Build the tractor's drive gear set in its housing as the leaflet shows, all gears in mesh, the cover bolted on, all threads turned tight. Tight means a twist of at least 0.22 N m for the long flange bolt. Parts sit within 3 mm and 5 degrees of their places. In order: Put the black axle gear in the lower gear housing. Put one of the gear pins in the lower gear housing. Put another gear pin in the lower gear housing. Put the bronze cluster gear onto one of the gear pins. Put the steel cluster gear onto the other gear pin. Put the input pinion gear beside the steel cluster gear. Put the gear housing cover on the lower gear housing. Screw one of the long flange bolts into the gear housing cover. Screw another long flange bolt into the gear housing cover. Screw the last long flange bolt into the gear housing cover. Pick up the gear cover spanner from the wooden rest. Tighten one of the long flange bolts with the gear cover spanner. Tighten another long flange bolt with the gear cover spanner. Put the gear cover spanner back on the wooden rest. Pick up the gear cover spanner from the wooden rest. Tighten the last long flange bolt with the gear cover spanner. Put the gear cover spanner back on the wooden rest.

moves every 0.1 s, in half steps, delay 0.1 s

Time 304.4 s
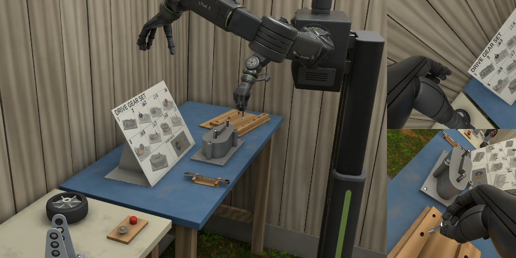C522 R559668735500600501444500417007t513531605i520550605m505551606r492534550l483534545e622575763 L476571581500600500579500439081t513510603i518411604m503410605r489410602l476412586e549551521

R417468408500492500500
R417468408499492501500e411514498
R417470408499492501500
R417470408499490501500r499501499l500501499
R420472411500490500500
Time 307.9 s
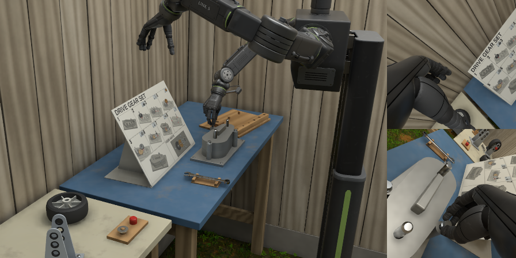C522 R524672698496600499455497411007t512531605i519550605m505551605r491536547l482535543e585588756 L476571581500600500579500439081t513510603i518411604m503410605r489410602l476412586e549551521

hold
Rt500509497
Rt500511496i500498499m500493497
Rt500512496
Ri500497499m500492497
R500500500t500509497i500498499m500494498
Rt500503499i500499500m500498499
R501498499t500499500i500501500m500501500
R504498499t500499500i499502500m500502500
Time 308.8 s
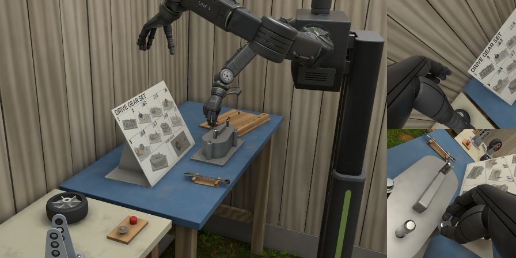C522 R524673698496600499455497411006t512530605i520549604m504550605r491536547l482535543e584588756 L476571581500600500579500439081t513510603i518411604m503410605r489410602l476412586e549551521

R510500496500500497500t500498500i499503500m500503500
R524500488502500496500t500498500i500503500m500503500
R535498484503500492500t500497500i500503500m500503500
R527498497i501500500
R509498519t500497500r500500501l500500501
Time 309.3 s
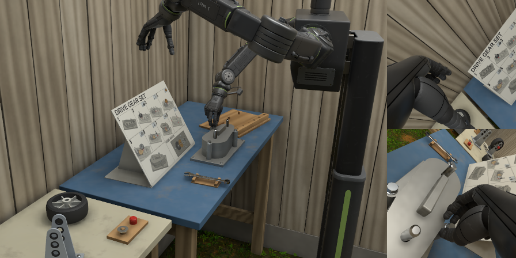C522 R526673697497600499454498411013t512527605i519552604m504554605r491536547l482535543e585588756 L476572581500600500579500439081t513510603i518411604m503410605r489410602l476412586e549551521

R480498532i500500501m500499500r500498503
R459498533r500497503l500499504
R445502524m500496499r500498503
R449502507m500493498
R465500489500500500500e467502485
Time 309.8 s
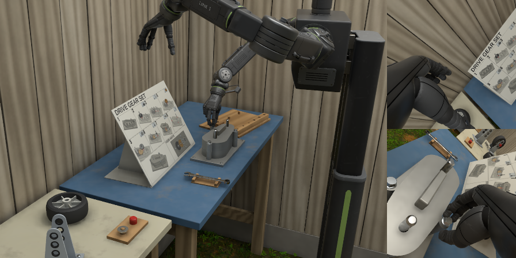C522 R524673700500600500455500411020t512524605i521557606m505556606r492533550l482534546e584588755 L476571580500600500579500439081t513510603i518411604m503410605r489410602l476412586e549551521

R494500470i499496499m500499500r500500501l500500501
R524498461i500499500m500501500r500500502
R547498462m500501500l500500501
R556498478i500501500r500500502l500500501
R555500495t505502500
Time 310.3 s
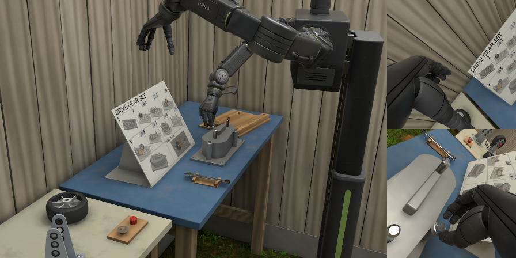C522 R522673696500600500455500411018t508522605i520553605m505554605r492533553l482534548e580588754 L476572581500600500579500439081t513510603i518411604m503410605r489410602l476412586e549551521

R536498515t507506499r500500502
R513500532t502503499l501500501
R482500539t500501500l501499501
R459500535
R444500525e471506486
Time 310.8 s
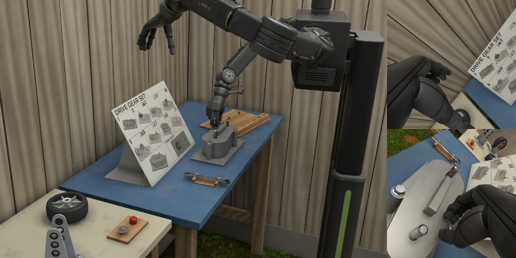C522 R528673698500600500455500411017t513525604i520554605m506557605r492533555l482533549e585587756 L476571580500600500579500439081t513510603i518411604m503410605r489410602l476412586e549551521

R446502509m499493499
R465500489m500496499
R493500469m500499500
R524498461
R547496462
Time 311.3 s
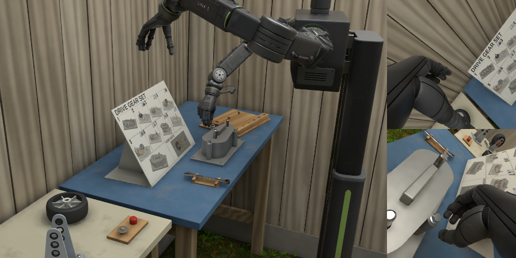C522 R520674699501600500455500411016t513525605i520554605m505553605r492533555l482533550e580588754 L475572581500600500579500439081t513510603i518411604m503410605r489410602l476412586e549551521

R557498477
R557498494
R538498514t507505499
R510498531t502502499
R480500538
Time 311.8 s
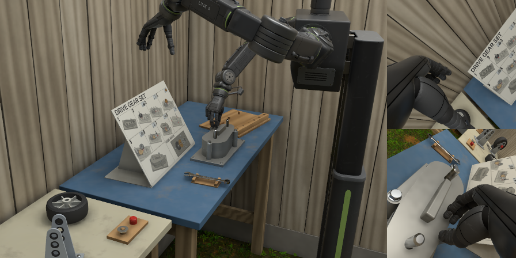C522 R528673695500600500455500411017t512524605i520554605m505554605r492533555l482533550e583587756 L476571581500600500579500439081t513510603i518411604m503410605r489410602l476412586e549551521

R458500537e486502494
R445502524e471506486
R446502509m499494498
R465500489
R493500471
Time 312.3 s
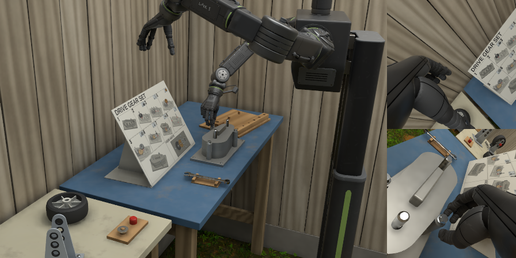C522 R523673700500600500455500411019t513525604i521558606m505555606r492533555l482533550e581588755 L476572580500600500579500439081t513510603i518411604m503410605r489410602l476412586e549551521

R524498461
R547498462
R557498477
R557500494t504502500
R535498514t504505500
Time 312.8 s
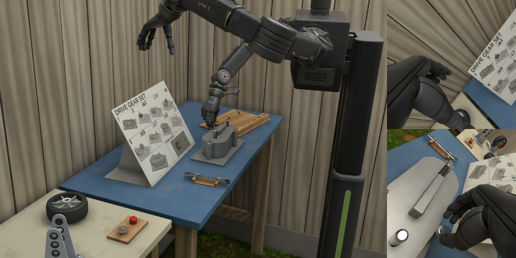C522 R524674695500600500455500411021t509520605i520554605m505554605r492533555l482533550e580587754 L476571581500600500579500439081t513510603i518411604m503410605r489410602l476412586e549552521

R510498531t501502500
R482500539
R459500538
R447500525e474508486
R449502507
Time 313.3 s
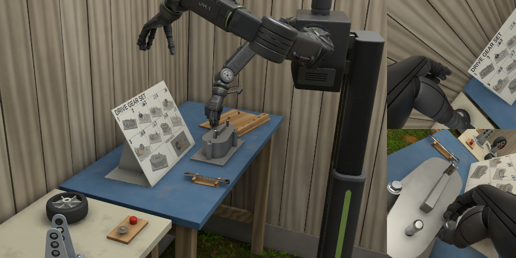C522 R527673698500600500455500411019t513525604i520554605m506558606r492533555l482533550e584587756 L476571580500600500579500439081t513510603i518411604m503410605r489410602l476412586e549551521

R466500487m500496499
R494500470i499496499m500499500
R524498461i500499500
R547498462m500501500
R557498477
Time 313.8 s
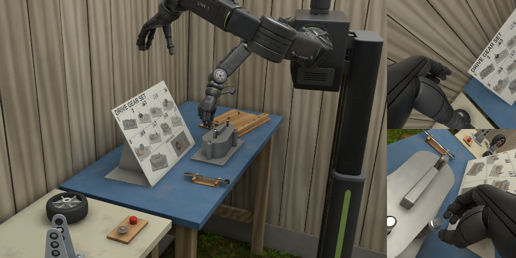C522 R520674697500600500455500411016t513525604i519554605m505553605r492533555l482533550e579587754 L476572581500600500579500439081t513510603i518411604m503410605r489410602l476412586e549551521

R557500494m500501500
R536498515t506505500e522490512
R510498531
R479500539t500501500
R458500537t499500500
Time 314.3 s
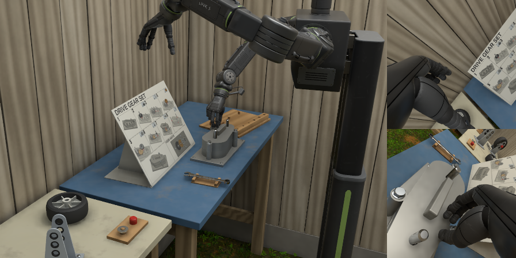C522 R528674697500600500455500411016t513525605i520554605m505554605r492533555l482533550e583585756 L476571580500600500579500439081t513510603i518411604m503410605r489410602l476412586e549551521

R445500524m499497500
R447502511m499493499
R462500503
R480500499i499497499m500499500
hold
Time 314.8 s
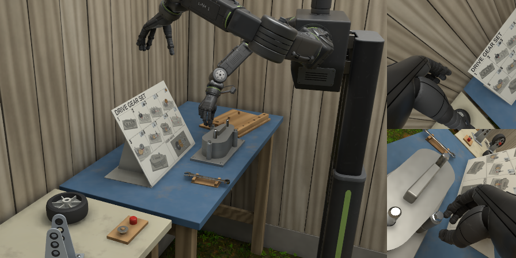C522 R520674701501600500455500411016t512525605i520554606m505554605r492533555l482533550e580587754 L476572580500600500579500439081t513510603i518411604m503410605r489410602l476412586e549551521

Rm500501500
hold
hold
hold
hold
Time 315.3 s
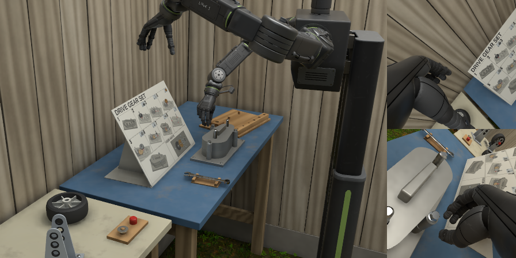C522 R519674700500600500455500411016t512525605i519553605m505554605r492533555l482533550e579587754 L476571580500600500579500439081t513510603i518411604m503410605r489410602l476412586e549551521

hold
R504498502
hold
hold
R501500501
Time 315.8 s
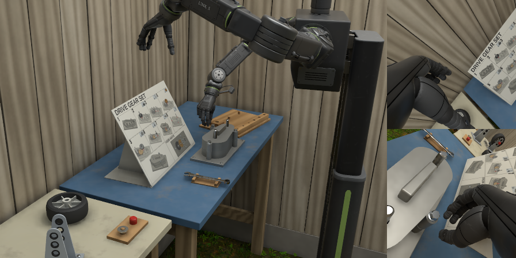C522 R519674701500600500455500411016t512525605i519553605m505554605r492533555l482533550e579587754 L476571580500600500579500439081t513510603i518411604m503410605r489410602l476412586e549551521

hold
hold
hold
R508498482
R515496467
R534496457
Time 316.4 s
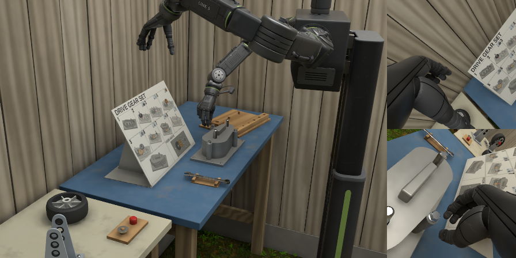C522 R519674700500600500455500411016t512525605i519553605m505554605r492533555l482533550e579588754 L476571581500600500579500439081t513510603i518411604m503410605r489410602l476412586e549551521

R548498461e498482504
R557498477e508482509
R557498494t506502500
R539498513t509505500
R513498529t504503499
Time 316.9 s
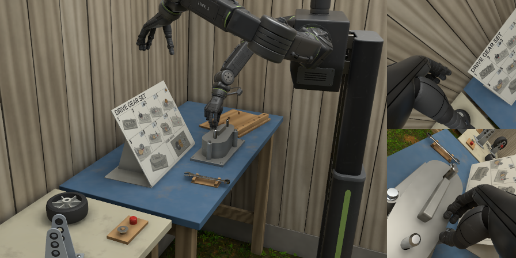C522 R527674695500600500455500411018t512523605i519553605m505554605r492533555l482533550e580584755 L476571581500600500579500439081t513510603i518411604m503410605r489410602l476412586e549552521

R482500539t500501500
R458500537t499500500
R445500524
R449502507m499494498
R466500487
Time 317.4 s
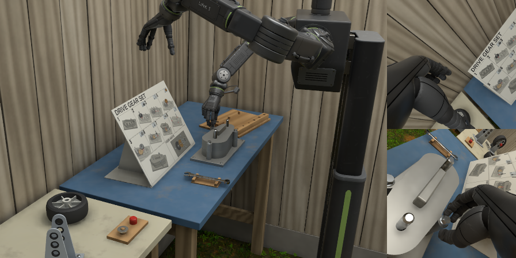C522 R524674700500600500455500411019t513525605i521557606m506557606r492533555l482533550e581586755 L476571580500600500579500439081t513510603i518411604m503410605r489410602l476412586e549551521

R493500469m500499500
R524498461e485486495
R545496463e493480501
R556498478
R557498494
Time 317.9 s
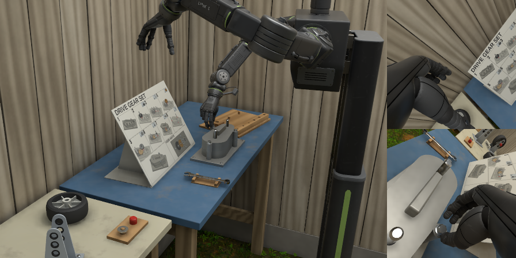C522 R523674695500600500455500411020t506521605i520554605m505554605r492533555l482533550e578585753 L476572581500600500579500439081t513510603i518411604m503410605r489410602l476412586e549551521

R539498513t507506499
R512498530
R482500539t500501500
R458500537
R447500525
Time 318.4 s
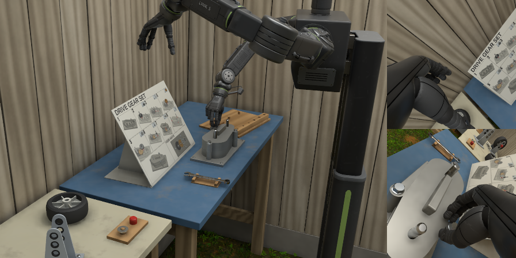C522 R527674698500600500455500411018t513525604i520554605m506558606r492533555l482533550e582584756 L476571580500600500579500439081t513510603i518411604m503410605r489410602l476412586e549551521

R447502508t500499500m499494498
R466500487
R493500469e471494486
R524498461
R547498462
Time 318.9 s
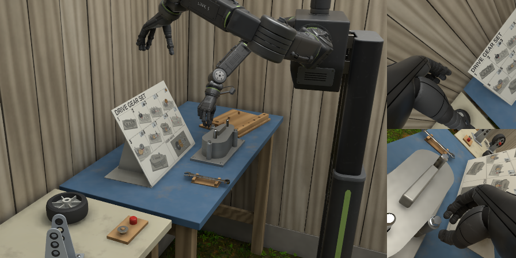C522 R520674698500600500455500411017t513524604i520554605m505554605r492533555l482533550e578586753 L476572581500600500579500439081t513510603i518411604m503410605r489410602l476412586e549551521

R557498477
R557498494t505503500
R538498514t507506500
R513500532t502503500
R482500539t500501500
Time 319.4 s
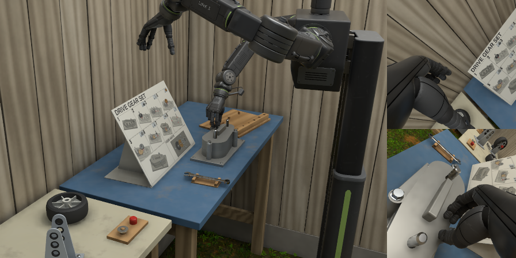C522 R528674696500600500455500411016t513525605i520554605m505554605r492533555l482533550e580583755 L476571580500600500579500439081t513510603i518411604m503410605r489410602l476412586e549551521

R458500537t499500500
R445500524m499498500
R447500508m499494499e468508483
R466500487
R491498470
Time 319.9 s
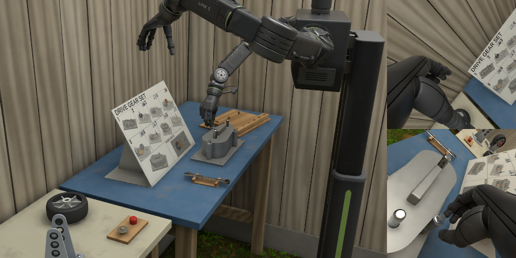C522 R521674700500600500455500411017t513525605i520555605m505554605r492533555l482533550e580586754 L476572580500600500579500439081t513510603i518411604m503410605r489410602l476412586e549551521

R524498461
R547498462
R557498477
R557500494
R539500513t508505499
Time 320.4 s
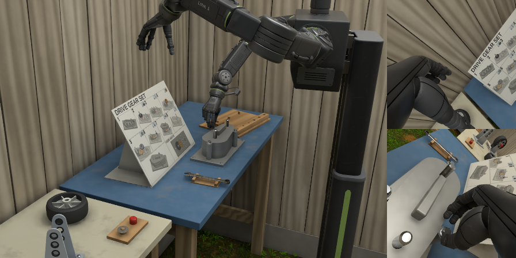C522 R525674695500600500455500411020t509521605i520554605m505554605r492533555l482533550e577583754 L476572581500600500579500439081t513510603i518411604m503410605r489410602l476412586e549551521

R513498532
R482500539t501501500
R458500537t499500500
R445500524m499498499
R447502508m498494498
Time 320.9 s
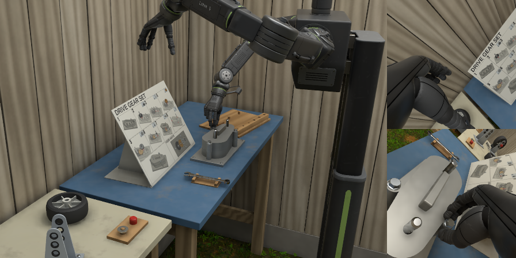C522 R525674699500600500455500411019t513525604i520555605m506559607r492533555l482533550e581584755 L476571580500600500579500439081t513510603i518411604m503410605r489410602l476412586e549551521

R465500489
R493500469m500499500
R524498461
R547498462
R556498478m500501500
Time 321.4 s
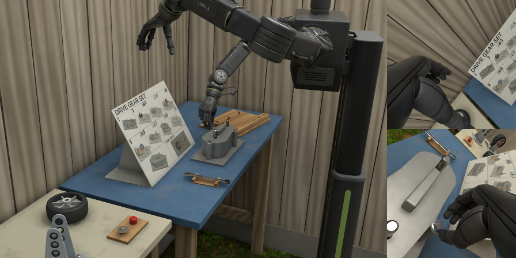C522 R521674696500600500455500411017t510524604i520554605m505554605r492533555l482533550e577586753 L476572581500600500579500439081t513510603i518411604m503410605r489410602l476412586e549551521

R557498494t505502500
R539498513t508505500
R513498532t503502500
R482500539t500501500
R458500537t499500500
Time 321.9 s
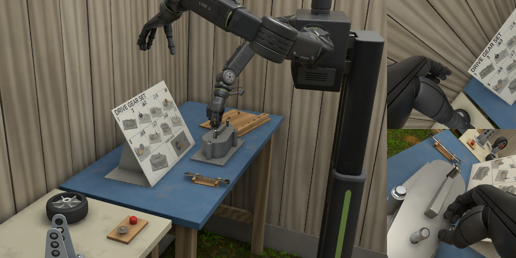C522 R528674697500600500455500411017t514525604i520554605m505555605r492533555l482533550e581584755 L476571580500600500579500439081t513510603i518411604m503410605r489410602l476412586e549551521

R447500522m500497499
R447502508m500493498e468508483
R462500503m500496499
Rm500499500
R493498498
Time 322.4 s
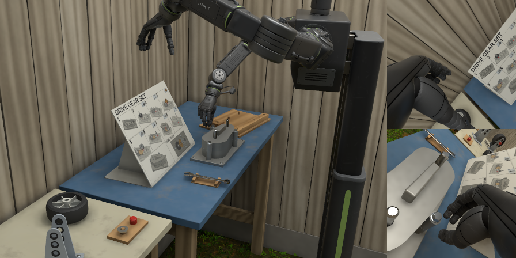C522 R520674700500600500455500411017t513525604i520554605m506554605r492533555l482533550e578586754 L476572580500600500579500439081t513510603i518411604m503410605r489410602l476412586e549552521

hold
R501498499
hold
R503498497
R506498486
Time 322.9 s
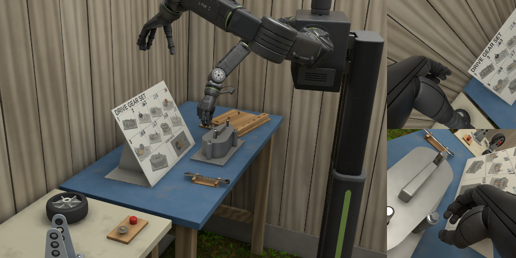C522 R519674700500600500455500411016t513525604i520554605m505554605r492533555l482533550e577586753 L476571580500600500579500439081t513510603i518411604m503410605r489410602l476412586e549552521

R514498471
R531498463
R548498464
R557498479
R558500495t505502500
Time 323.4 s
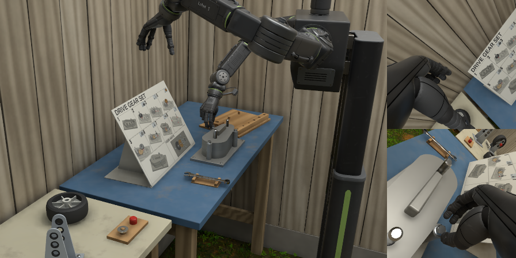C522 R523674695500600500455500411019t506521604i520554605m505554605r492533555l482533550e576584753 L476572581500600500579500439081t513510603i518411604m503410605r489410602l476412586e549552521

R541498514t509505500
R513498532t503503500
R480500538
R458500537t499500500
R445500524e476510486
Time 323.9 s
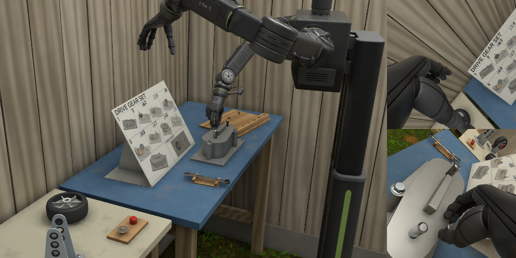C522 R527674698500600500455500411018t513525605i520554605m507558606r492533555l482533550e581584756 L476571580500600500579500439081t513510603i518411604m503410605r489410602l476412586e549552521

R447502508
R465500489m499497499
R491498470
R524496461
R547496462
